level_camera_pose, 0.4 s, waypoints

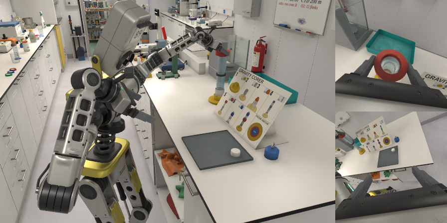R -83 361 756, 64 61 47, 42 24 -88, 110. L 320 402 1602, 73 59 35, 43 0 -90, 84. Base. Camera 726, -1 45 90, 100 2 0
R479590439564561547542524412110 L580601650573559535543500410084 B500500500

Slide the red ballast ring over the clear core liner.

L580617650573558535543500410073
